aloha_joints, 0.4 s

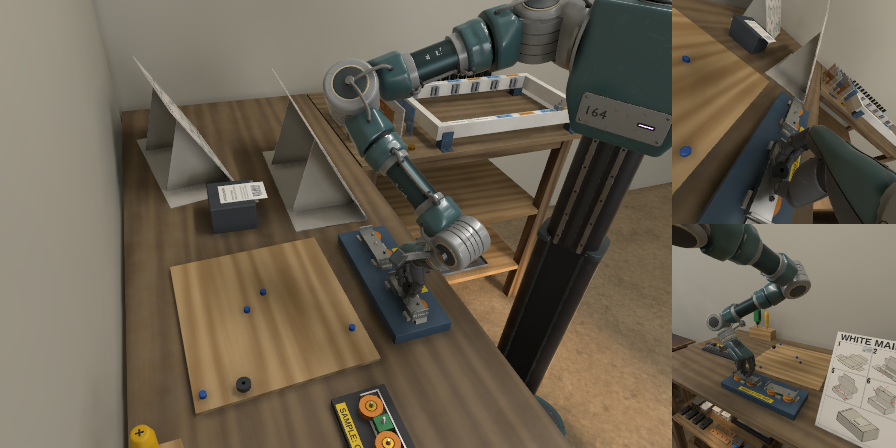R joints 67 41 -115 112 71 -97 -157, 309 -200 66, 0 -1 -100, -53 -85 1, 18, tips 14 31 124, 24 63 125, 6 64 125, -10 43 56, -22 42 51. Torso joints 883. Base. Camera 968 119 754, -63 -49 -60, -64 77 4
[1.173, 0.712, -2.010, 1.951, 1.235, -1.684, -2.737, 0.18, 0.014, 0.031, 0.124, 0.024, 0.063, 0.125, 0.006, 0.064, 0.125, -0.010, 0.043, 0.056, -0.022, 0.042, 0.051, 0.883, 0.000, 0.000, 0.000]

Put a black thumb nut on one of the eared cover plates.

[1.081, 0.866, -1.796, 1.786, 1.623, -1.488, -2.291, 0.04, 0.016, 0.037, 0.122, 0.022, 0.058, 0.123, 0.006, 0.061, 0.124, -0.010, 0.043, 0.056, -0.021, 0.041, 0.051, 0.883, 0.000, 0.000, 0.000]
